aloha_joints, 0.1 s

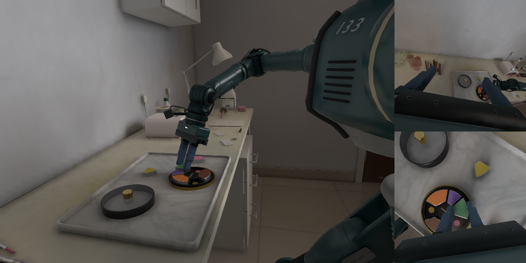R joints 90 47 -106 110 -104 55 20, 475 -137 46, 26 27 -93, 73 -68 1, 31. L joints 11 105 36 137 97 -59 -131, 381 234 423, 83 -29 -47, -29 -95 8, 110. Torso joints 308. Base. Camera 242 510 332, 26 -93 -27, -96 -26 -6
[0.198, 1.831, 0.627, 2.389, 1.690, -1.038, -2.288, 1.00, 1.573, 0.823, -1.849, 1.923, -1.808, 0.952, 0.347, 0.29, 0.308, 0.000, 0.000, 0.000]

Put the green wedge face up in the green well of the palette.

[0.198, 1.830, 0.627, 2.389, 1.690, -1.038, -2.288, 1.00, 1.564, 0.820, -1.852, 1.921, -1.818, 0.945, 0.350, 0.20, 0.308, 0.000, 0.000, 0.000]
